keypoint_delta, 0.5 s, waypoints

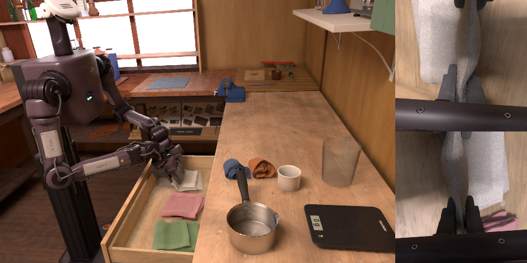R -151 754 1112, 45 89 8, 89 -44 -12, 10. L -137 754 1202, 41 89 -20, -89 43 12, 11. Base. Camera 1514, -3 42 91, 100 7 0

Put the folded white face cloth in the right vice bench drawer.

R501502500502499500494503501 L501502500502499500494504501 B500500500
